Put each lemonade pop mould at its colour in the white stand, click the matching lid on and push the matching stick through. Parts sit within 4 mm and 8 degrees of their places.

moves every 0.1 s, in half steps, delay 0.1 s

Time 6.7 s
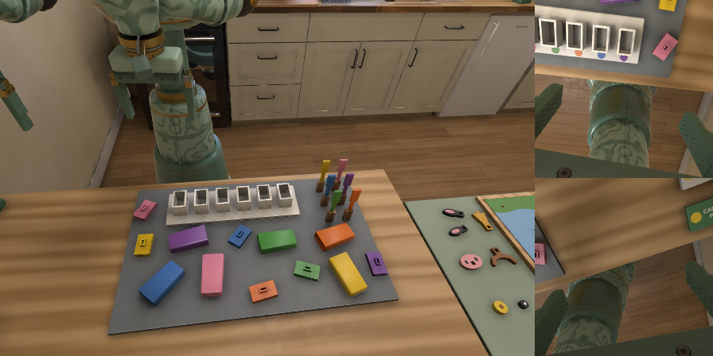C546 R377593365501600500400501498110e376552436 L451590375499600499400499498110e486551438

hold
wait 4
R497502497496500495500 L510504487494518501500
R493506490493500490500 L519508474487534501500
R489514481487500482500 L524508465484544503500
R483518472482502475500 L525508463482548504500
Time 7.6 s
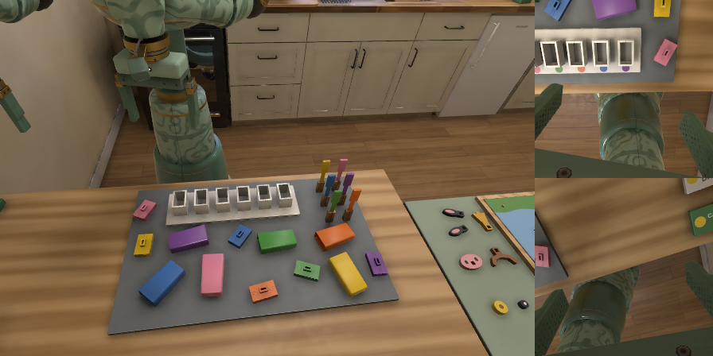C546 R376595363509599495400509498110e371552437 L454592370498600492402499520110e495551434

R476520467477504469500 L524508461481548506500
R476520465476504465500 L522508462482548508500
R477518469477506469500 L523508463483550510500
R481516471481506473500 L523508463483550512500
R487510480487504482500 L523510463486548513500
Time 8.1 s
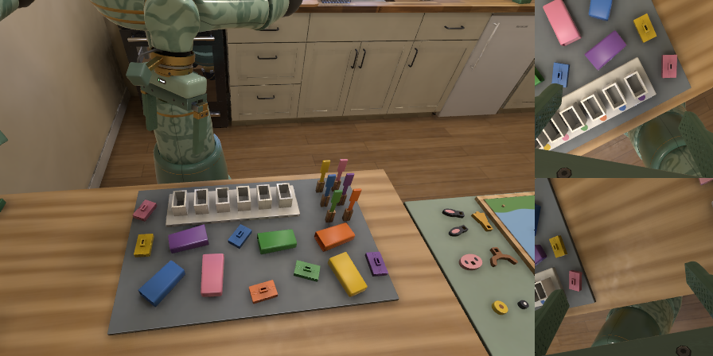C546 R369600354536590474407537498110e362552439 L461595359481596479425500566110e513547429

R492504488491504491500 L523510463487550515500
L520508467488550516500
L521508469488548516500
L520506471489546516500
L517504475493538514500
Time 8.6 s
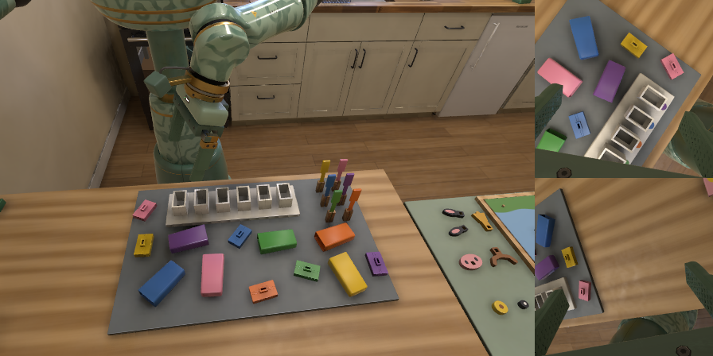C546 R369601353538588471408539499110e361552439 L466597350461590482458500591110e523542424

L511502486495524509500
L503500497
hold
hold
hold
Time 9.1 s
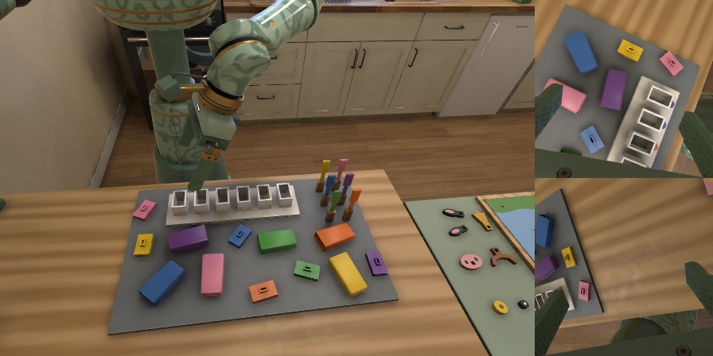C546 R369601353538588471408539499110e361552439 L467597349455588484468500595110e523540422

hold
hold
Re500508500 Le500508500
hold
Re500514500 Le504512498
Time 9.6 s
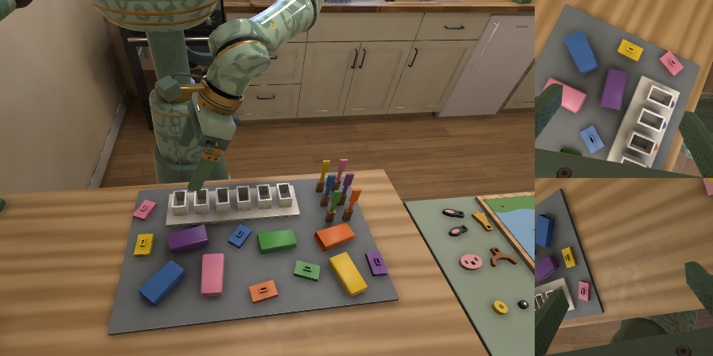C546 R369601353538588471408539499110e361553439 L467597349455588485468500595110e523542422

R500496500e499516498 Le505514498
Re497520499 L500498500e505516498
Re497520499 Le507516497
Re497524499 Le509518496
Re497526497 Le508522494
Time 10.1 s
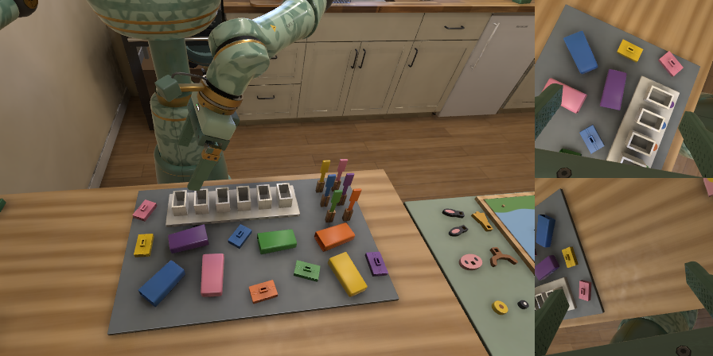C546 R369601353538588471408539499110e361558439 L467597349456588484468500595110e525546422

Re497528497 Le508522494
Re496530495 Le510524493
Re496534495 L500498500e509526491
Re495536494 Le509528491
Re492536492 Le511528491
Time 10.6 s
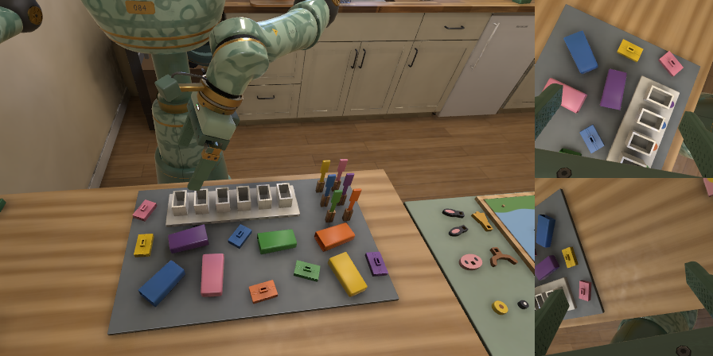C546 R369601353538588471408539499110e360567438 L467597349456588484468500595110e528553420

Re492536492 Le510528489
Re491536491 Le510528489
Re489536490 Le510528487
Re486536489 Le510528487
Re486536489 Le511526484
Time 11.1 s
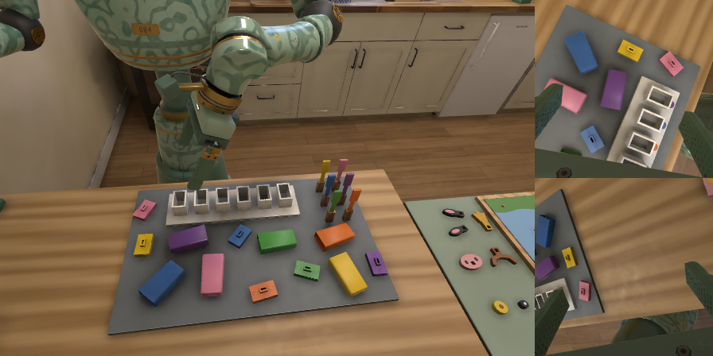C546 R369600352538588471408539499110e357577435 L467597349456588484468500595110e531561417

Re484534488 L499498498e511526484
Re481532487 Le509526485
Re479532487 Le509524485
Re477530488 Le511524484
Re475530487 Le511524484
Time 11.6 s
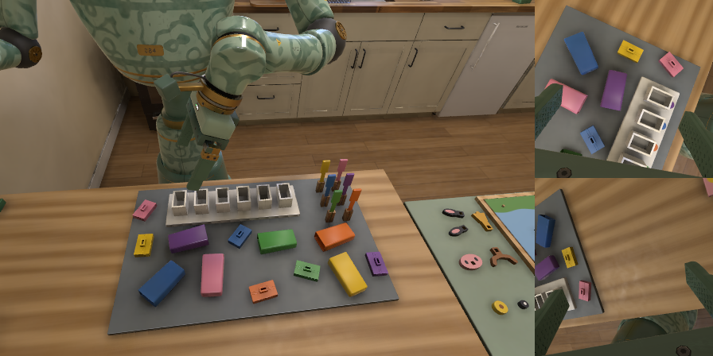C546 R369601353538588471408539499110e352586432 L467597348456588484468501595110e534568413

Re472528486 Le508524483
Re469526485 Le508524483
Re467524486 Le510522483
R501498502499500498500e465522485 Le510520483
Re465520485 Le509520481
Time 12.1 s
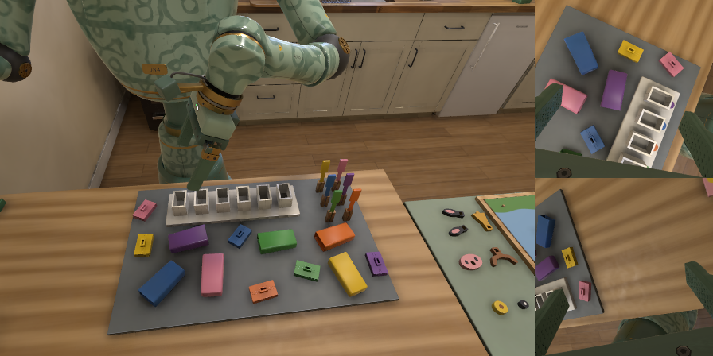C546 R369600353538588471408540499110e343593427 L467597349456588484468501595110e536574409

Re466518482 Le509520481
Re466518482 Le509520481
R500500500e465514481 L500500500e509520481
Re466514482 Le506518480
Re471510484 Le505516482
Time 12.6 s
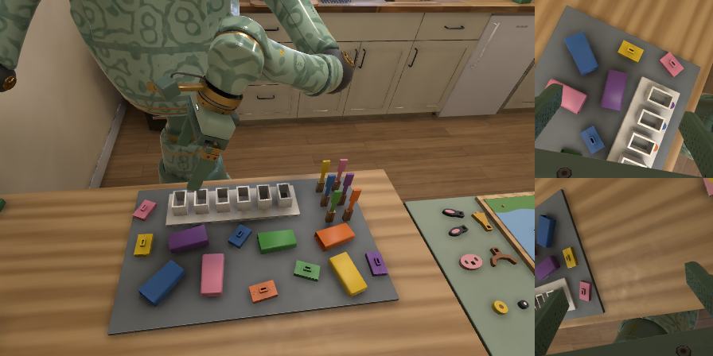C546 R369601353539588471408540499110e333597423 L467597349456588484468501595110e539580404

Re476508486 L500500500e505512487
Re483506490 L500500500e504510489
Re485506491 Le504508489
Re488506492 L500500500e503508492
R500502500 Le501508493
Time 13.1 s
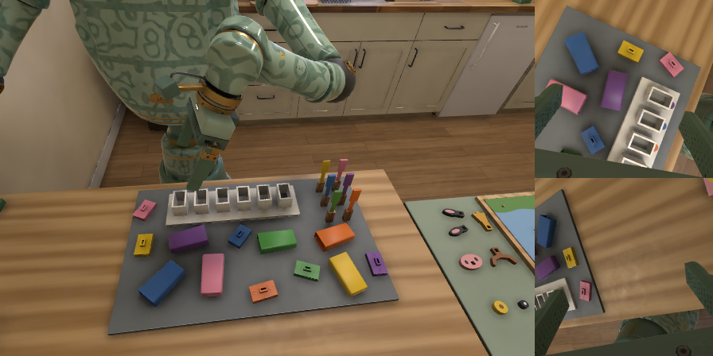C546 R369601353539588471408540499110e328599420 L467597349456588485468500595110e540582400

L500500500
Re495502498 Le503504497
hold
hold
hold
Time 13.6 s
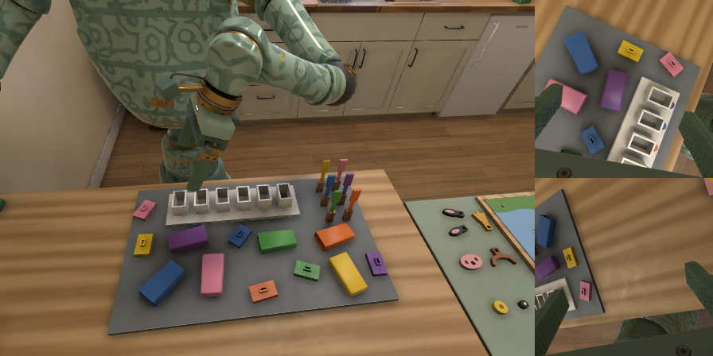C546 R369601352539588471408540498110e327599419 L467597348456588484468501595110e540583400

hold
L500488500
L500480500
L500492500
L498518501
L498552501
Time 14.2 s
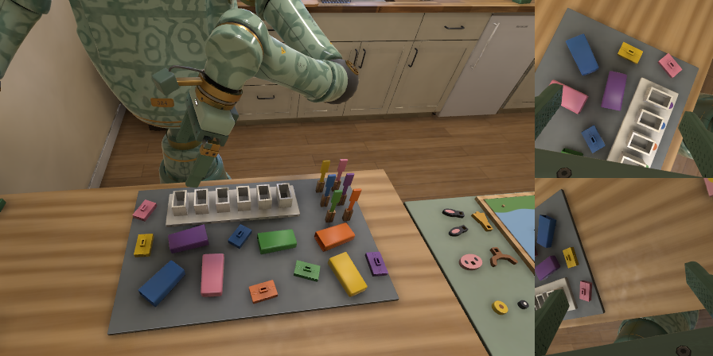C546 R369601352539588471408540498110e327599419 L467596348456588484468501595110e540582399

L499582498
L498596496e481562537
L499602498500498500482e476562539
L499600498e476556539
L498600496500500500475
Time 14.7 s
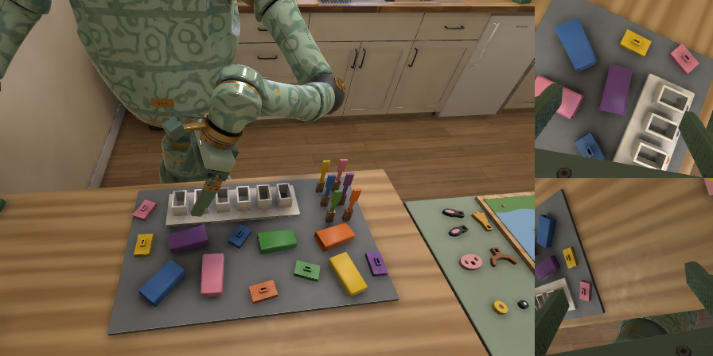C546 R369601352539588471408540498110e327599419 L467619347456588485467500595092e535597409

L497594499
L497582499500500500482
L499560498
L499536498
L500516500
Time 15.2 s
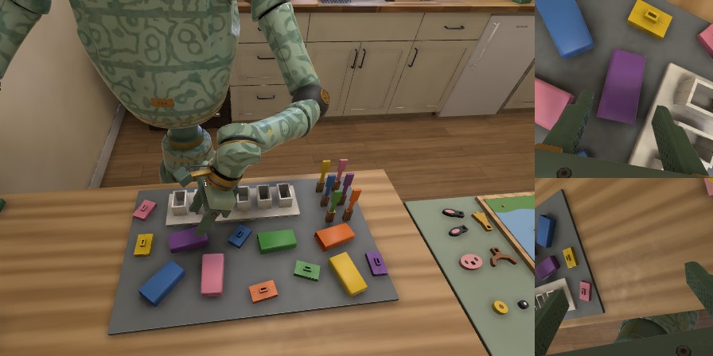C546 R369601352539588471408540498110e327599419 L466641347455588486468499595056e530604414

hold
hold
hold
hold
L497508499
L495520498
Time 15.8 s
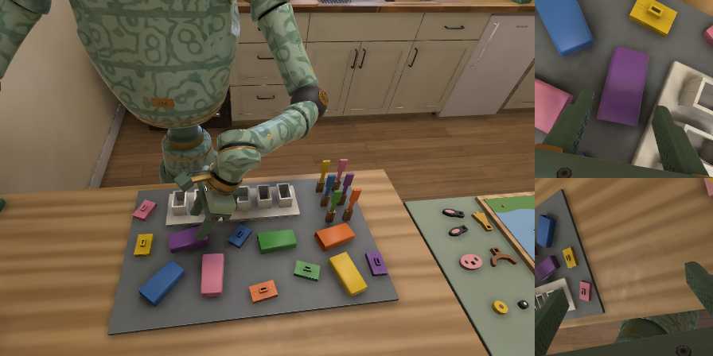C546 R369601352539588471408540498110e327599419 L466642347455588485467499595056e530605415

L490540498497502499500
L488550499e473520512
L490542498
L493528499
L497514499
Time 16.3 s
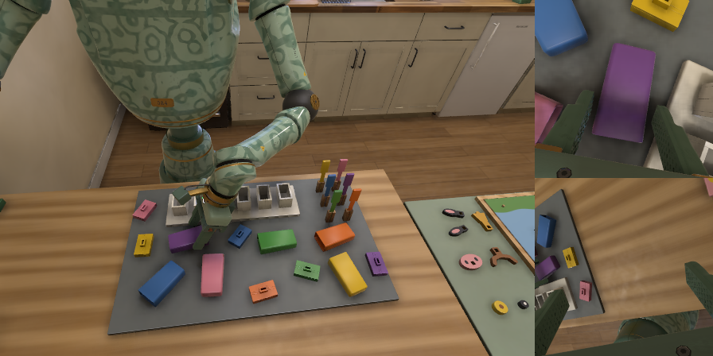C546 R369601352539588471408540498110e327599419 L463652346455588485468500595056e525609417

hold
L501500502
hold
L500500500500500500485
hold
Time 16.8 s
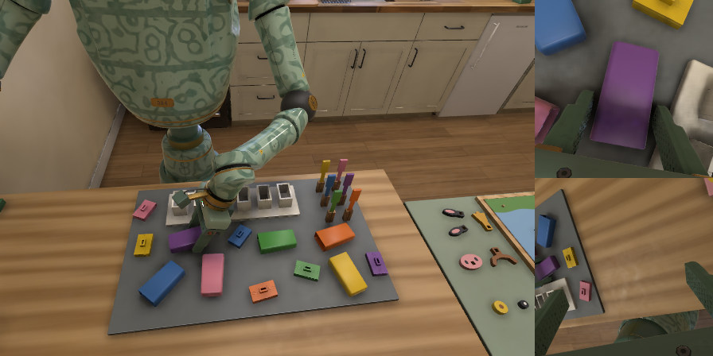C546 R369601352539588471408540498110e327599419 L463654346456588485468501595056e525609417

hold
L501498502
L501496502500500500495
L500486500
L500468500500498500500
L501440502503492497500
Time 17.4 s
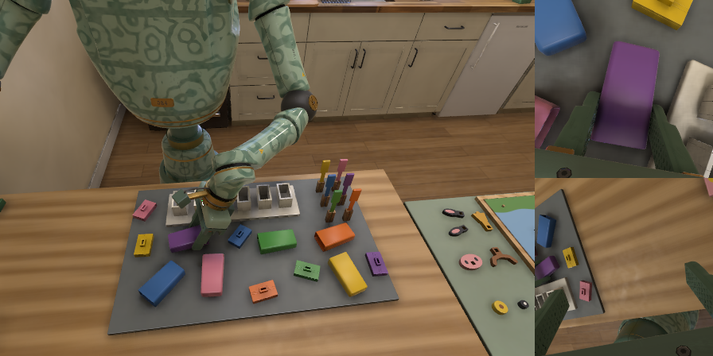C546 R369601352539588471408540498110e327599419 L463652346456588485468500595045e526608416

L502418504505484491500
L503410507512470482500
L505416511518456477500
L505436515524444474500
L505462520527440473500
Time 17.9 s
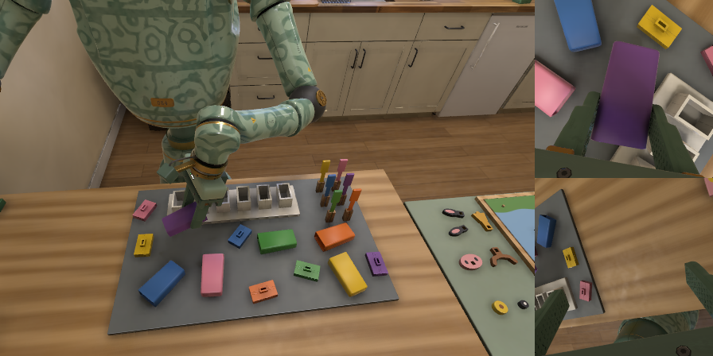C546 R369601352539588471408540498110e327599419 L464629348477596484438498578045e528598404

L505482520532438475500
L503494523536438477500
L502498525538438483500
L501498526538440487500
L498498525539440494500e492468473
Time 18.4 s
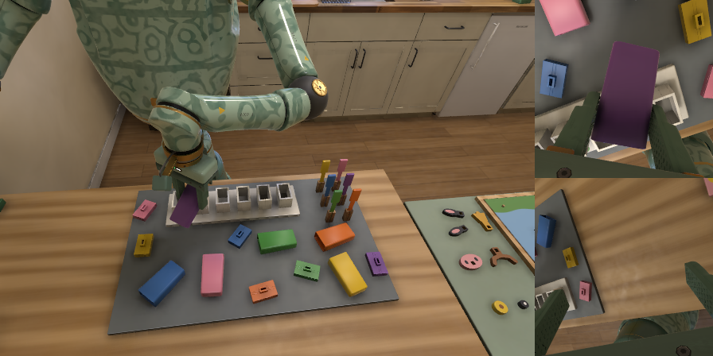C546 R369601352539588471408540498110e327599419 L465627354497600508407495535045e524585391

L494496525539438498500e497478484
L492496526538440503500e503484492
L491496524538442507500e512492501
L488496523538440512500e518504512
L487494521535440515500e525514522
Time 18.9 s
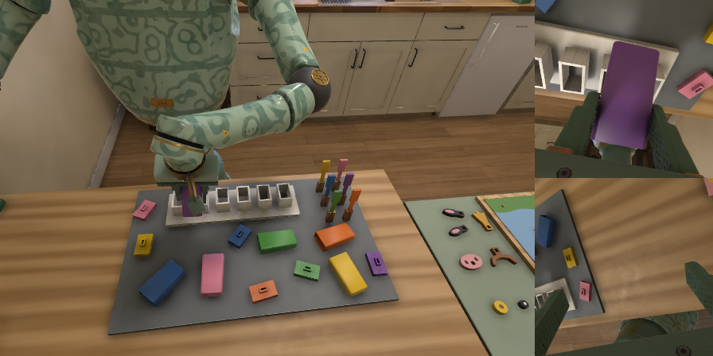C546 R369601352539588471408540498110e327599419 L463627360482590540403492476045e526581389

L487494519533442520500
L486494517530442524500
L485492515527442527500
L486492513523442531500
L485492511519442533500
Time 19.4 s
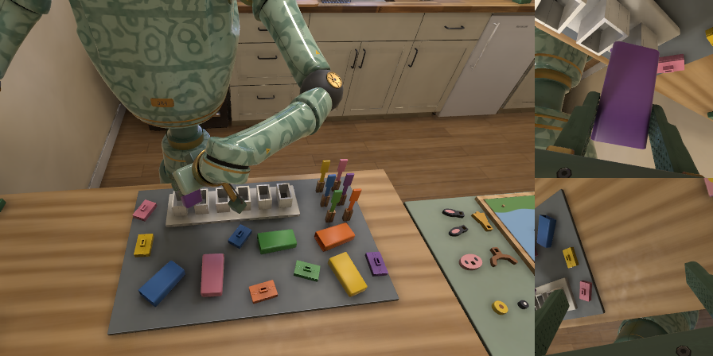C546 R369601352539588471408540498110e327599419 L459625365441568542434489426045e537589402

L486492508515442535500e536548587
L488492508512444536500
L489492505506444539500
L491490504502444539500
L493492503498448536500
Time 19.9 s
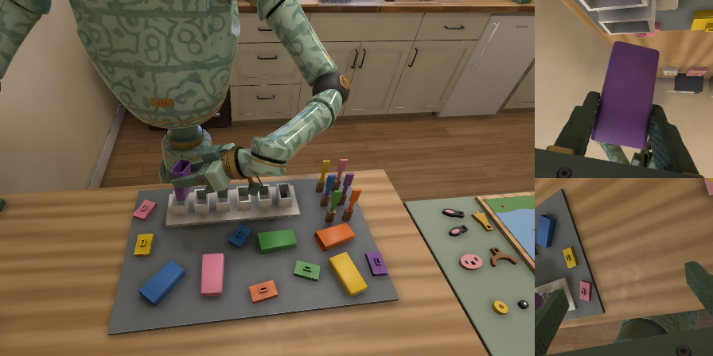C546 R369601352539588471408540498110e327599419 L455622367406534502493485401045e545601428

L495498502495458528500
L496506502496470520500
L498516501499484512500
L500522500500494504500
L500516500
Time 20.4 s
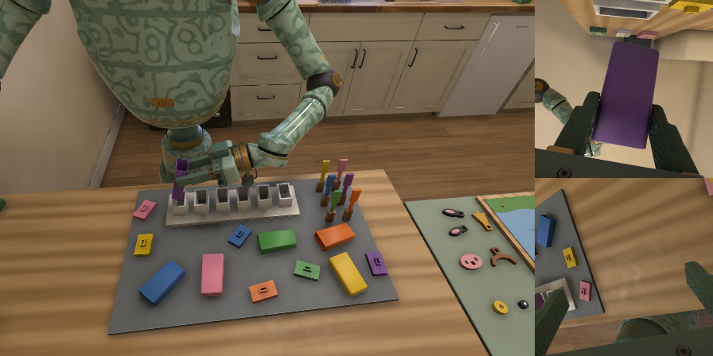C546 R369601353539588471408540498110e327599419 L455624367404518478519484403045e542607443

hold
hold
hold
L498502510
L497504517
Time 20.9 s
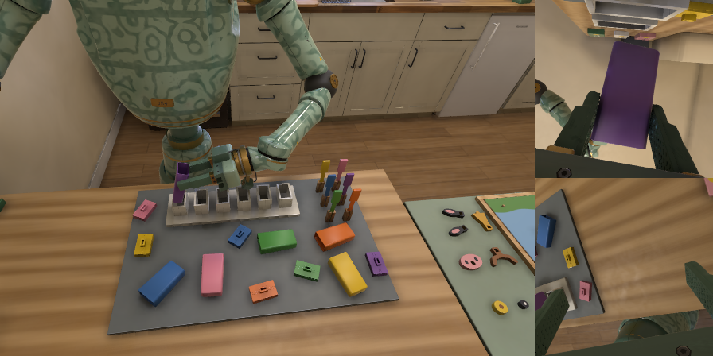C546 R369601352539588471408540498110e327599419 L455626368404519478519484403045e542607443

L498510516498502501500
L498518510
L499518503
L501514502
L502508505
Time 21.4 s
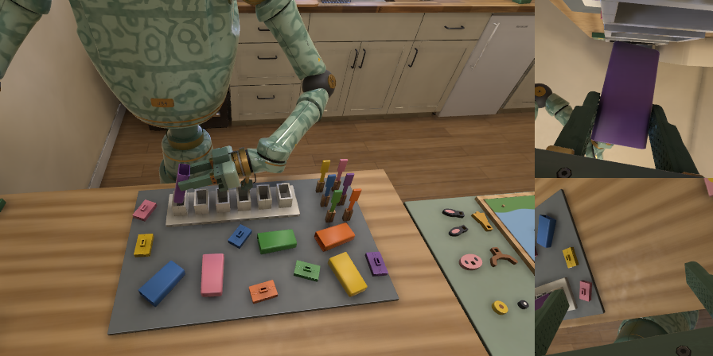C546 R369601352539588471408540498110e327599419 L455630370404518479518483403045e541609445

L503502507499500498500
L502498504502500495500
L498500501508502492500
L491504495512502484500e513488470
L485512491519504474500e514482452
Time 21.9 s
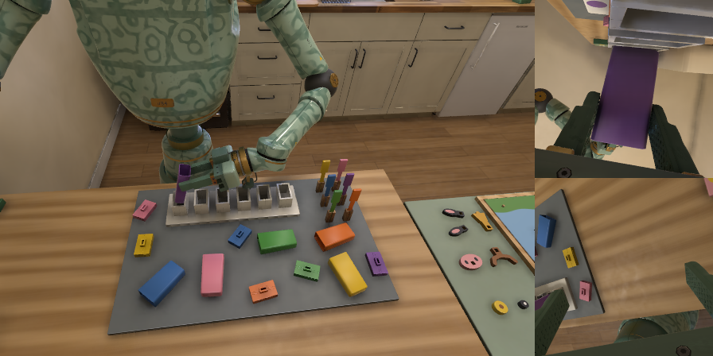C546 R369601352539588471408540498110e327600419 L454631370405526481516487402045e543607443

L484520489522504471500
L486528489521502473500
L491530491515500480500
L496526495508500488500
L497516499504500494500
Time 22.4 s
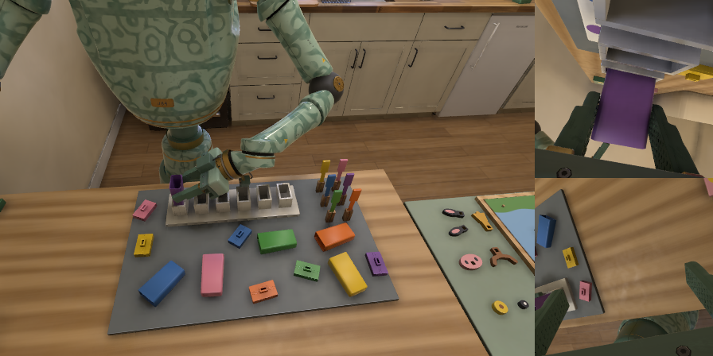C546 R369601352539588471408540498110e327599419 L451638368413548489513500401045e543604431

L500506500
hold
hold
L500498500498500501513
hold
hold
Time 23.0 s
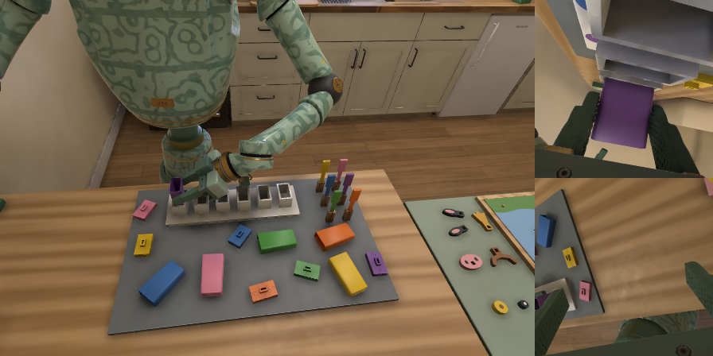C546 R369601352539588471408540498110e327599419 L451639367413548489513499401058e543604431

hold
L501492502
L501480502
L500462500
L499442498
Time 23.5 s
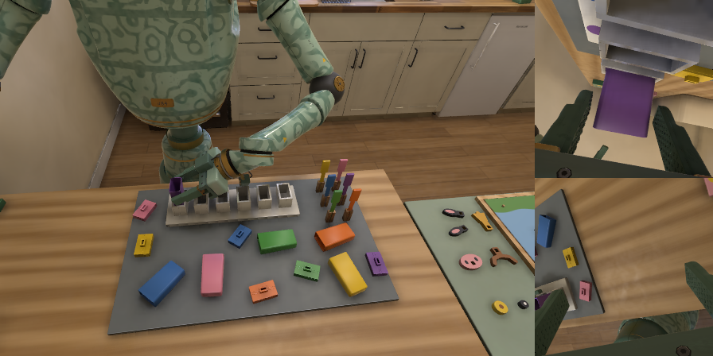C546 R369601352539588471408540498110e327599419 L451634368413549489513499401058e544602430

L507442497501502497500
L520464495502508490500
L543486489502518479500
L572502481502530466500
L598508474499538454497
